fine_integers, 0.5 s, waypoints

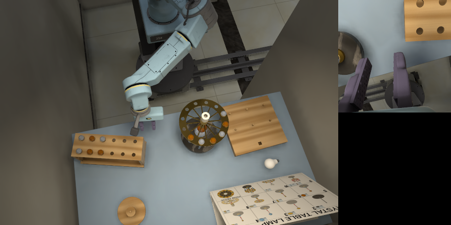R 691 -197 1015, 39 -6 -92, -14 -99 0, 31. Base. Camera 996 -148 1947, -35 6 -94, 21 98 -2
69097,-19747,101541,30400,-2051,6235,3115,0,0,0

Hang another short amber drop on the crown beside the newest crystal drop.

71017,-37719,94828,29921,-3882,6266,3116,-1,2,3
